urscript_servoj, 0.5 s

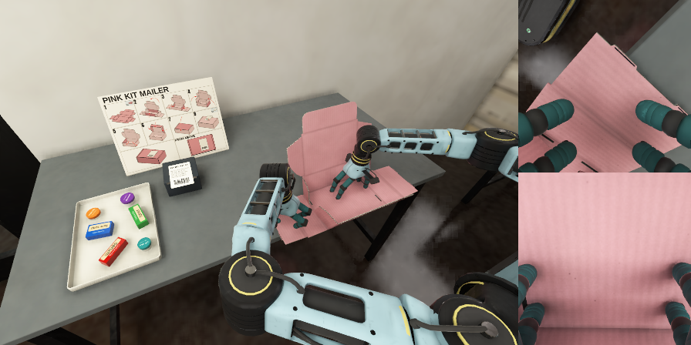R joints 80 13 -92 66 -98 82 142, 543 -44 15, 1 0 -100, -3 100 0, 107, tips 18 -62 131, 19 62 131, -19 61 131, -19 -61 131. L joints 86 58 -97 96 -80 72 77, 485 236 43, -3 -25 -97, 74 64 -19, 42, tips 19 29 115, 19 -29 115, -19 -29 115, -19 29 115. Torso joints 638. Base. Camera 105 499 701, 65 -27 -70, -39 -92 0
servoj([1.3965, 0.2273, -1.5971, 1.1490, -1.7053, 1.4351, 2.4710]) # right
rq_move(10) # right
set_thumb([0.018, -0.062, 0.131]) # right
set_index([0.019, 0.062, 0.131]) # right
set_middle([-0.019, 0.061, 0.131]) # right
set_ring([-0.019, -0.061, 0.131]) # right
servoj([1.5030, 1.0154, -1.6953, 1.6758, -1.3987, 1.2601, 1.3412]) # left
rq_move(159) # left
set_thumb([0.019, 0.029, 0.115]) # left
set_index([0.019, -0.029, 0.115]) # left
set_middle([-0.019, -0.029, 0.115]) # left
set_ring([-0.019, 0.029, 0.115]) # left
set_torso([0.638])
set_base([0.000, 0.000, 0.0000])

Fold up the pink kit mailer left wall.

servoj([1.3772, 0.1932, -1.6011, 1.0686, -1.6992, 1.4240, 2.4342]) # right
rq_move(44) # right
set_thumb([0.019, -0.057, 0.132]) # right
set_index([0.019, 0.056, 0.133]) # right
set_middle([-0.019, 0.059, 0.132]) # right
set_ring([-0.019, -0.058, 0.132]) # right
servoj([1.3338, 1.2676, -1.6703, 1.7002, -1.0797, 1.0734, 1.7112]) # left
rq_move(203) # left
set_thumb([0.019, 0.019, 0.107]) # left
set_index([0.019, -0.015, 0.105]) # left
set_middle([-0.019, -0.015, 0.106]) # left
set_ring([-0.019, 0.014, 0.106]) # left
set_torso([0.637])
